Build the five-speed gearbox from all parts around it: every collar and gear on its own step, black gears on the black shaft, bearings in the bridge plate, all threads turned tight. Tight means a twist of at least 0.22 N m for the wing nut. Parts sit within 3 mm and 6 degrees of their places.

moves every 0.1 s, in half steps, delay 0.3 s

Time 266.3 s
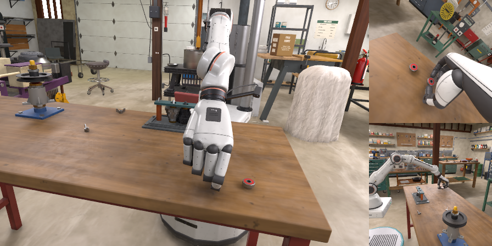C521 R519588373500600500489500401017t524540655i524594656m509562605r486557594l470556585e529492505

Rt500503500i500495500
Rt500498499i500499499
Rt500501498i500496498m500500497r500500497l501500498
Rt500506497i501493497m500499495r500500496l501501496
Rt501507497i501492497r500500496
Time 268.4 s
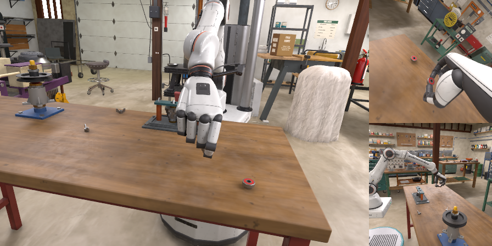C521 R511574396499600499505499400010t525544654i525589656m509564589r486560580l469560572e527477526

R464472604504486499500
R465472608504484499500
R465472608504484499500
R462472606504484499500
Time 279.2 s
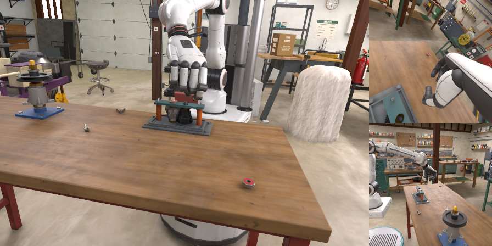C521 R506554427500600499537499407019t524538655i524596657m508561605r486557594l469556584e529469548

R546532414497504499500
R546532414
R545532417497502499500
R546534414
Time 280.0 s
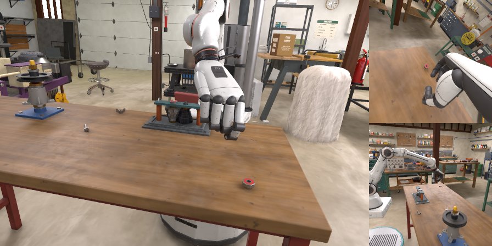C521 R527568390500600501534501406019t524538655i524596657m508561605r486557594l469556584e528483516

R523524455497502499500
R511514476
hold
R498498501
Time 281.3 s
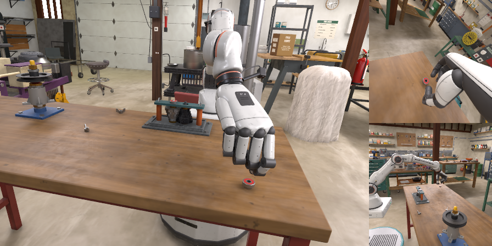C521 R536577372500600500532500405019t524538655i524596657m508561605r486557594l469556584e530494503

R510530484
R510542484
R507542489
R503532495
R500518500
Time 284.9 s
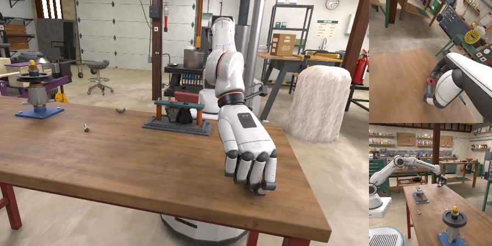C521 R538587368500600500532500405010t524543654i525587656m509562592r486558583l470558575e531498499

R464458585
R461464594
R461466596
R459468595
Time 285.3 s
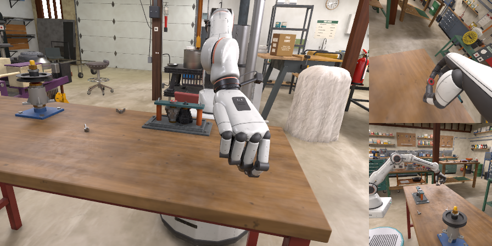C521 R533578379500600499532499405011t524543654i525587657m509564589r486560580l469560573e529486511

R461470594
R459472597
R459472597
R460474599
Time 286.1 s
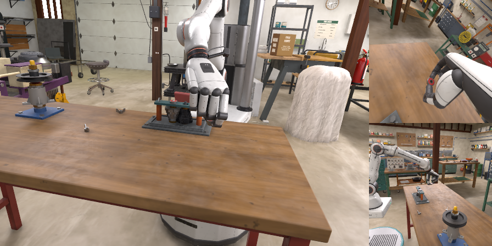C521 R516566420500600499532499405011t524543654i525587657m509565589r486560579l469560572e530470547

R459480597
R459482597
R461486594
R469496575
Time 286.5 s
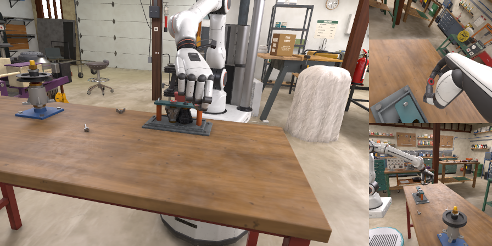C521 R508561440500600498531498405011t524543654i525587657m509565588r486560579l469560572e535467563

R478508551
R486512530
hold
hold
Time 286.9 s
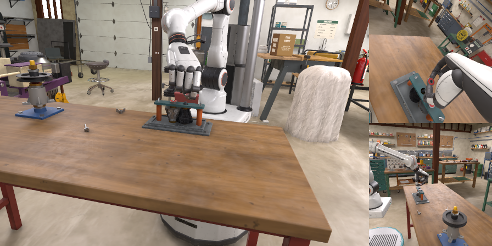C521 R500559458500600498531498405011t524543654i525587657m509564588r486560579l469560572e541468572

hold
hold
hold
R498500501
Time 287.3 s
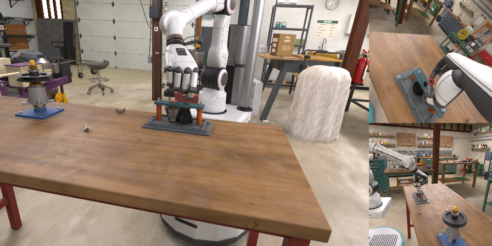C521 R499560460500600500532500405011t524543654i525587657m509565588r486560579l469560572e541468572

hold
R500500500
hold
hold
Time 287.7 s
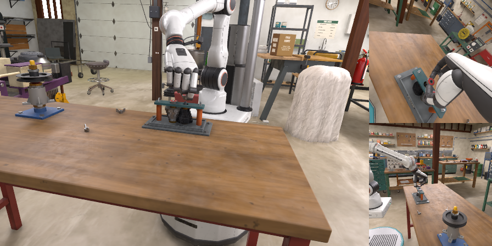C521 R499560460500600500532500405011t524543654i525587657m509565588r486560579l469560572e540468571

R499504503498500501500
R499508503
R499512503498500501500
R499512503
R501508502
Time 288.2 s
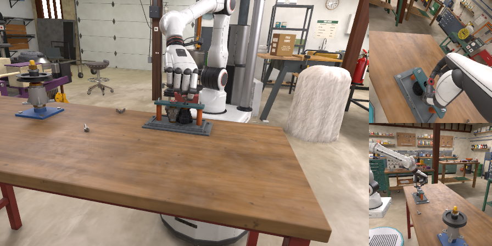C521 R499561460500600499532500405011t524543654i525587657m509565588r486560579l469560572e541468571

hold
hold
Rt501504499i501496499
Rt501500500i500499500
Rt500499500i500501500
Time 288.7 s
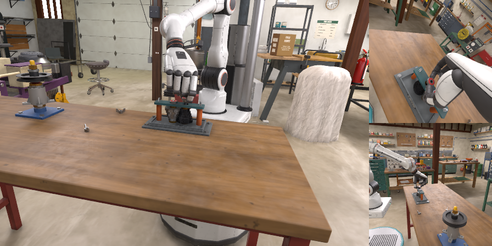C521 R499563460499600499531499405014t524541654i525588657m509565588r486560579l469560572e541468571

Rt500498500i500502500
Rt500498500i500502500
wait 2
Rt500501500i500502500m500499505r500499502l501498503
Rt500502500m500499508r500499505l500498504
Rm500499508r500496507l501497508
R498494501m500500508r500498508
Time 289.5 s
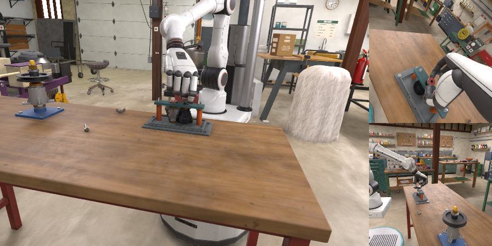C521 R499563460499600499532499405016t524540654i525590657m509564589r486560580l469559573e540468571

R498486501m500499507r500499506l501499505
R496478501r500500503
R495472504r500500502
R495478504r500500502l500499501
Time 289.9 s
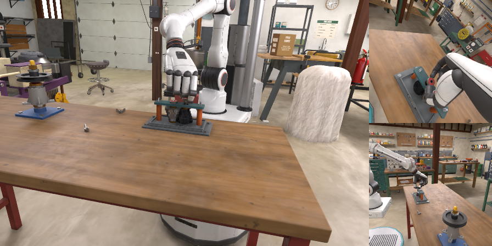C521 R499562460499600499532499405014t524541655i525591657m509563602r486557590l469556581e541468571

Rm500500502r500500503l500499502
hold
Rl501500502
Rt500505500i500494500m500500501r500500501
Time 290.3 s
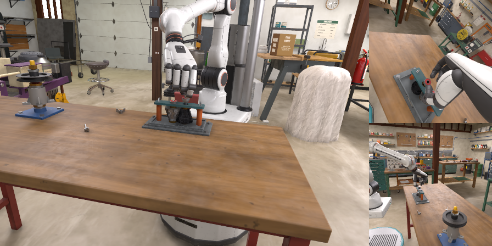C521 R498558460499600499531499405014t524541654i525591657m509562603r486557592l469555583e541468572

R500498500t500511500i501489500
Rt500501500i500498499
Rt501503499i501497498m500500498r500500498l500500498
Rt500499500i500496500m500500501r499500500l500500501
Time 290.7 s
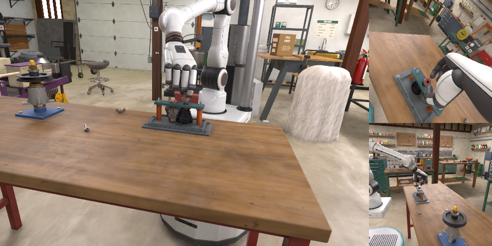C521 R498558460499600499532499405003t524548655i525584657m509562605r486557594l470555585e541468572

Rt500502501i500496501r500500501l500500501
Rt500503501i500497501l500500501
Rt500505500
Rt500500499i500499499
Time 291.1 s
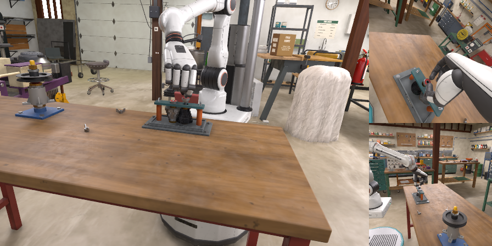C521 R498558460499600499532499405002t525548655i526582657m509562605r486557593l470555585e541468572

Rt500503498i501495498m499500498r500500498l501500498
Rt500501500i500499500m499500500r499500500l501500500
R501498502t500502499i500498499r500500499l500500499
Rt500505498i500496498m500500497r500501497l500501497
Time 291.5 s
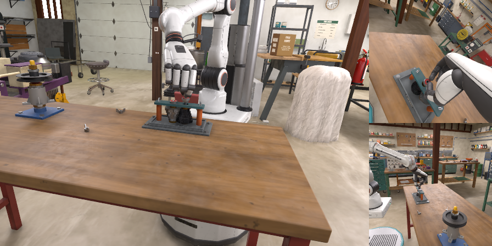C521 R498558460499600499532499405000t525551654i526580656m509562605r486557594l470555584e541468572

Rt500501501i500501501m500500501r500500501l500500501
Ri500502501
R498502501r500500502l500500502
R498506501
R500508500
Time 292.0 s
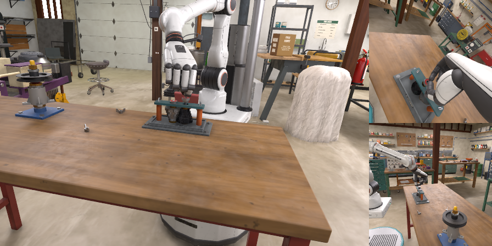C521 R498558460499600499532499405000t525554654i526578656m509561604r486557593l470556584e541468572

R500510500503500501500
R499512498507500502500
R499518496513500500500
R499524496514500498500
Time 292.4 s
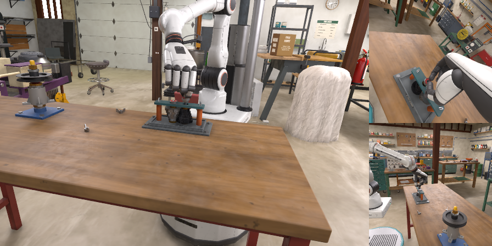C521 R498559460500600499532499405000t525553655i526580656m509562606r486557594l469556584e541468572

R499528498512500498500i499501503
R498530501508500499500t500499501i499502502
R499530503506500498500t500502500i499500501m500500498r500500498l501500499
R499534504t500505499i500497500m500499495r500500496l501500496
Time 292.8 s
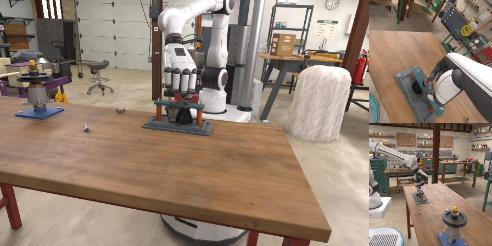C521 R498561459500600507531507405000t525554653i527578654m509561606r486557594l469556584e537467567

R499536504t501507498i501496499r500500496
R500542506m500500495r500500496l501501496
R500538506i500499501m500500495r500500496l501501496
Rr500500496
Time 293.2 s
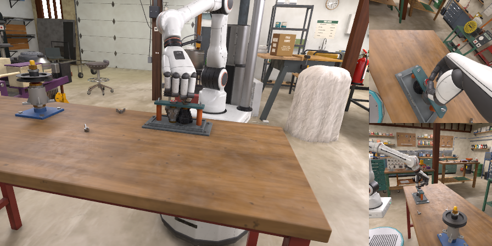C521 R498564459501599510531509405000t525558651i527575652m509561601r486557590l470556581e536467565

Rm500500496r500501496l500501497
Rm500500496r499501496l500501497
hold
R498524507m500501496r499501496l500501497
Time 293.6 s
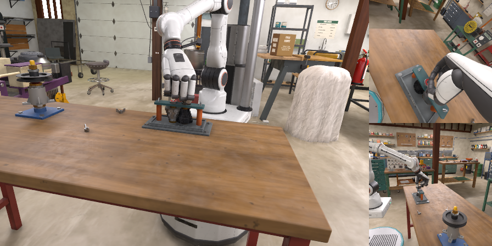C521 R498565459501600510531509405000t525558650i528575651m509561597r486557586l470557578e536467565

R498512507
R498500507497498503500i500498502m500501497r500502498l500501498
R499490509491500505500m500502498r500502499
R499488511483500505500t501502500i500498501m500501500r500501500
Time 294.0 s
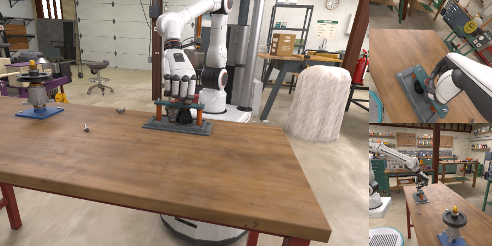C521 R498564459502600510531509405000t525559650i527575651m509562592r486558582l469559574e536467565

R501490510478500503500t500498501i499502501m500500506r500499502l501498504
R501498508482500502500t500494502i499506502m500501510r500498509l502496507
R500508506t500493502i499507502m500500509r500498507l501498506
R501514502498500501500m500500505r500499505l500499504
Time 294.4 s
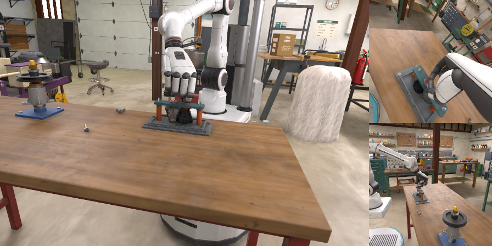C521 R498563460499600501532501405000t525558653i527576654m509563590r486560580l469559573e541468571

R500514500m500500503r500500503l500500502
R500520500t499497501m500500503r500500503l500500502
R501524502t499497502i499503503m500500503r500500503l501500502
R499528503t499497502m500500503r500500503l500500503
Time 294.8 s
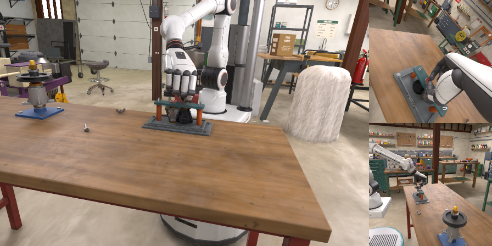C521 R498563460498600494531495405000t525553653i526581655m509563600r486557589l469556580e542468573

R499532503t499496503i498504504r500500503
R499534503i498505505m500499502l500500502
R499534503t500499502i499502502
Rt501503501i500498501m500499497r500500496l501500497
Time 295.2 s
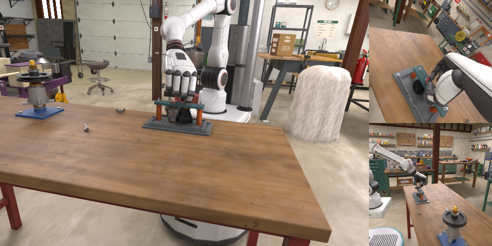C521 R498564460498600494531495405000t524552652i526581654m509563604r486557592l469556583e542468572

Rt501507499i501495499m500499495l501501496
Rr500500496
R501522502t501504501i500497501l501500499
R501500504t500497503i499502503m499500502r500500501l501499501
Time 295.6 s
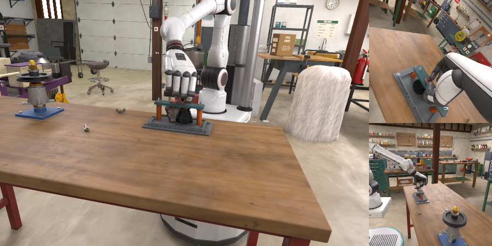C521 R498564460498600494531495405000t525553651i526580653m509562602r486557590l470556582e541468572

R494478506t500490504i498509504m499500503r500500503l500500502
R479456513t499488503i498511503m500500503l500500503
R455450525500500500500m500501503r500500503
R430466539502500499500t500496501l500499502
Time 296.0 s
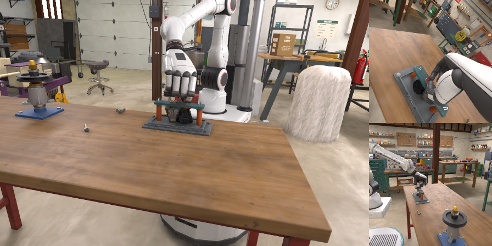C521 R498563461498600495532496405000t525552653i526582655m509561602r486557591l470556582e542468573

R414484546504500499500m500501502
R408498548
R408506548504500499500
R409512550
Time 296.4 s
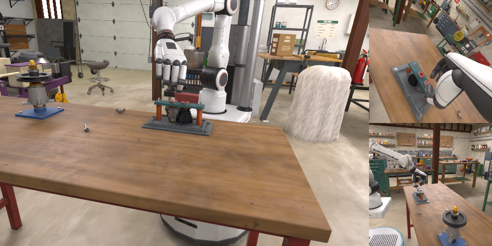C521 R484555468499600495532496405011t524543655i525590657m509562605r486557593l470555584e542468571

R411514549504500501500
R410516547504500501500
R410518547504500501500
R409524550504500501500
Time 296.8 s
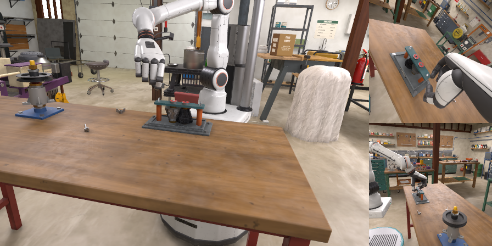C521 R465557478500600496532496405011t524543655i525591657m509562605r486557593l470555584e534467564

R413528549504500501500
R418534545504500501500
R423542541504500501500
R432554536
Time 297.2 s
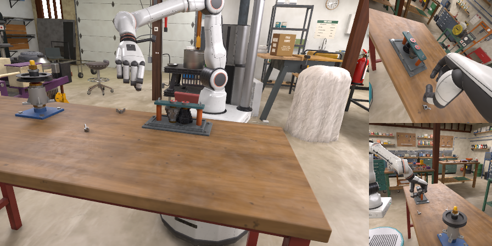C521 R446562489500600497532497405011t524543655i525591657m509562605r486557594l470555584e521469559

R453554525503500501500
R475548514
R491530505
R499512503
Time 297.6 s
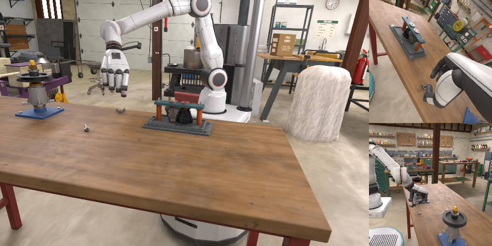C521 R431573496501600499532499405011t524543655i525591657m509562605r486557594l470555584e507473557

hold
hold
hold
hold
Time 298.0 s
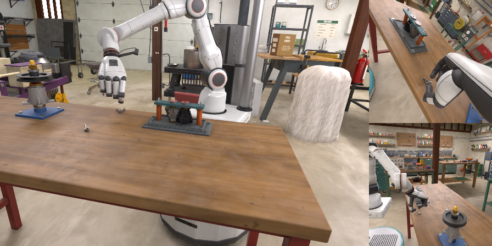C521 R430577497500600500532499405011t524543655i525591657m509562605r486557594l470555584e505474556

hold
R504500501
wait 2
R502498499
hold
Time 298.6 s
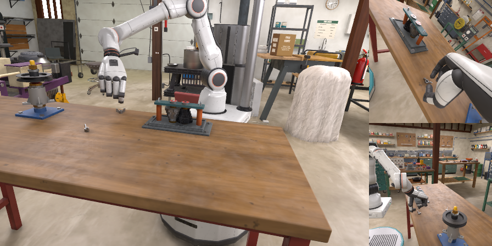C521 R430577497500600500532500405011t524543655i525591657m509562605r486557594l470555584e506474556

R502500499
R503512489
R506528479
R508542479
R505544484
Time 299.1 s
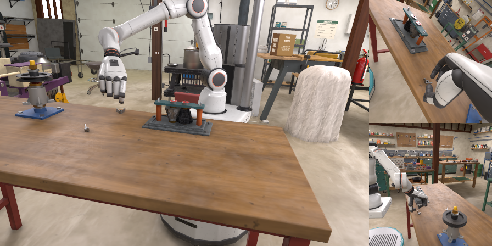C521 R430578496500600500532500405011t524543655i525591657m509562605r486557594l470555584e505474556

R503536491
R501520497
R503508501
hold
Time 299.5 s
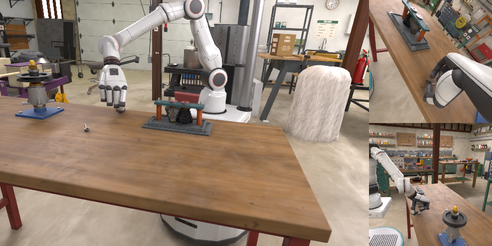C521 R431587492500600500532500405011t524543655i525591657m509562605r486557594l470555584e502475553

hold
Rt500503500i500498500
Rt500506500i501495500
hold
Ri501496500
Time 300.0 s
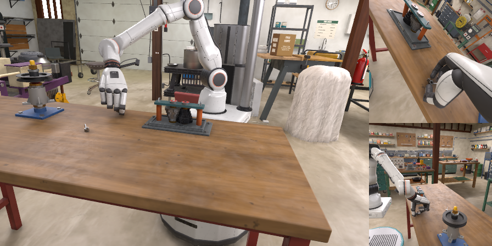C521 R431588492500600500532500405011t524543655i525590656m509562605r486557594l470555584e502476553

Rt500502500i500496501
Ri500496501
Rt500502500i500496501
Rt500500499i500499499
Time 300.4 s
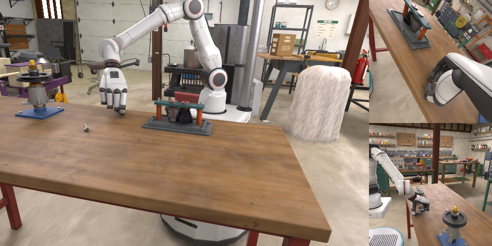C521 R431588492500600500532500405003t525549655i526585656m509562605r486557594l470555584e502476553

Rt500503498i500497498m500500497r499500498l501501498
Rt501506497i501495497m500499495r500500496l501501496
Rt501506497i501494497r500500496
Rt501504498i501496498m500500495r500500496l501501496
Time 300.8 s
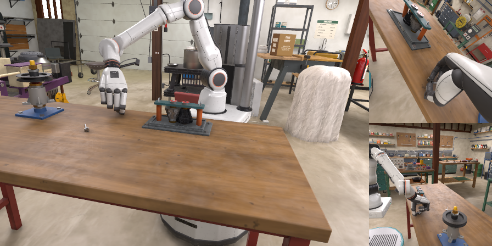C521 R431588492500600500532500405002t524549655i526583657m509562605r486557593l470555584e502476553

Rt500502499i500497499m500500495r500500496l501501497
Rr500500496l500501497
Rm500500496r500501496l500500497
R500496500m500501497l500501497
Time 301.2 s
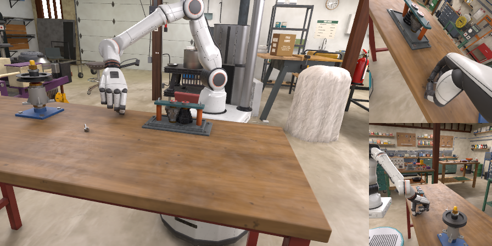C521 R431588492500600500532500405000t525550654i526582656m509562599r486557588l470557579e502476553

R502486499
R506474498m500501498r499502498
R522458489
R541444477
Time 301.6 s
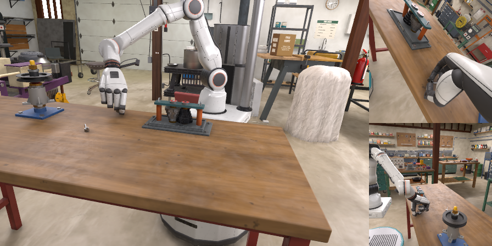C521 R431587492500600500532500405001t524550654i526582656m509562594r486558584l470558575e502475554

R562438464502500499500
R575440458
R582444453t500503499
R583448451t501504499i501496498m500501499r500501498l500500499
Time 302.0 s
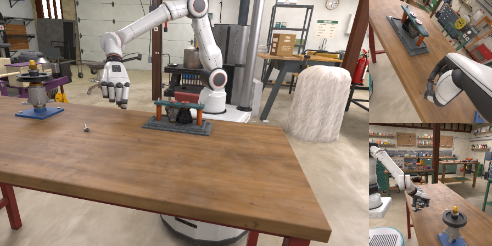C521 R437578488500600500532500405001t524550654i526582656m509563592r486559583l469558575e511472555

R587450450t501505499m500501498r500502498l500501498
R587452450t501505498i501495498m500501498r500502498
R585458450t501506498i501494498m500500498r500501498
R578468454i501493497l500500499
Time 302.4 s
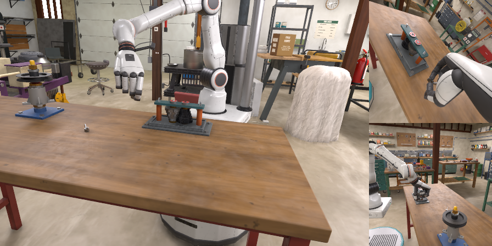C521 R455567478499600501532501405001t525550654i526582656m509563592r486560582l469558574e525468559

R559488467497500499500m500500499
R536506480t500508497
R516510491i501493497
hold
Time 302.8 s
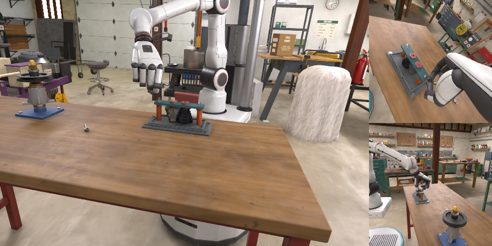C521 R472559468499600501532501405001t525550654i526582656m509564590r486561580l469559573e533468563

hold
hold
hold
hold
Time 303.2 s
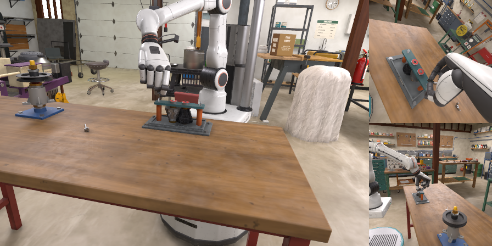C521 R476560466500600500532500405001t524551654i526582657m509564589r486561580l468559572e533468563

hold
R498500501
hold
R499498503
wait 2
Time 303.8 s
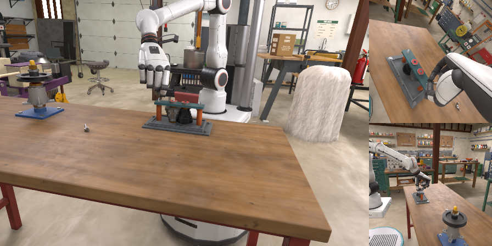C521 R475560466500600500532500405001t524551654i526582657m509564589r486561580l468559572e533468563

R501500502496500501500
R501502502492500501500
R501500502492500501500
R501502502492500501500
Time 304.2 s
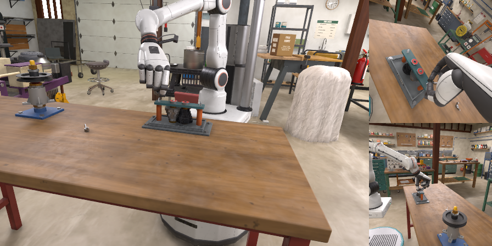C521 R475560466500600500532500405001t524551654i526582657m509564589r486561580l468559572e533468563

R501506502
R501514502t502507497
R501516502
R500514500
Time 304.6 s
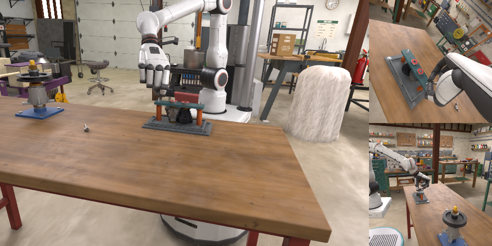C521 R475561466499600494532494405001t524551655i526582657m509564589r486561580l468559572e535467564

R500508500
hold
hold
Rt501504499i501496498
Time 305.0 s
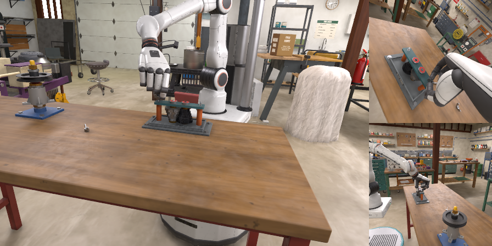C521 R475564466500600494532494405001t525551654i526582657m509564589r486561580l468559572e534467563

Rt500499500i500499500
Ri500501500
Rt500498500i500502500
Rt500498500i500503500
Rt500497500i499503500
Rt500492500i499508500m500499506r500500504l501498503
Rt499487500i498513499m500499508r500499506l501497505
Rt498483505i498516503m500499508r500498505l501497508
